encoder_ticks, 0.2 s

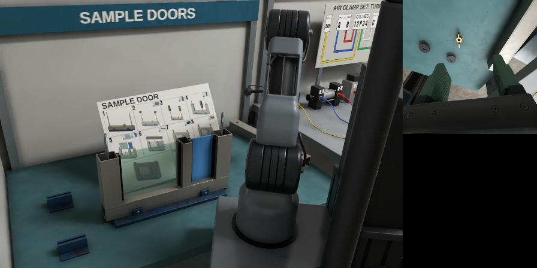R joints 95 27 100 0 53 -77, 23 -463 937, 0 1 -100, -30 -95 -1, 66. Torso joints 473. Base. Camera 151 709 1453, 9 -89 -44, -99 -11 3
3123,2359,3183,2047,2656,1170,66,473,0,0,2048

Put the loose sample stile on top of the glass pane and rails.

3123,2488,3011,2050,2693,1277,66,473,0,0,2048
